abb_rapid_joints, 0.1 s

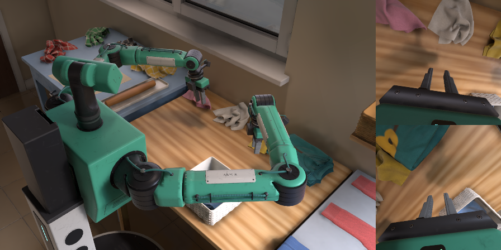R joints 97 49 -93 100 -85 92 -89, 596 -261 146, 0 0 -100, -64 -77 0, 28. L joints 95 32 -89 90 93 -83 58, 659 112 157, 11 -13 -98, -2 -99 13, 28. Torso joints 510. Base. Camera -336 -861 1114, 54 57 -62, 73 -69 0
T_ROB_R: MoveAbsJ [97.2,48.9,-92.7,100.5,-84.8,91.6,-89.0], vmax, fine, tool0;
T_ROB_R: g_MoveTo 28.4;
T_ROB_L: MoveAbsJ [95.2,31.7,-89.3,90.0,92.5,-83.3,57.5], vmax, fine, tool0;
T_ROB_L: g_MoveTo 28.2;
Set_torso [510.0];
Set_base [0.0,0.0,0.0];

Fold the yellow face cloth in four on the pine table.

T_ROB_R: MoveAbsJ [97.3,51.5,-92.6,102.6,-84.7,91.9,-87.0], vmax, fine, tool0;
T_ROB_L: MoveAbsJ [95.2,24.1,-90.1,85.0,90.5,-82.9,60.1], vmax, fine, tool0;
Set_torso [508.9];
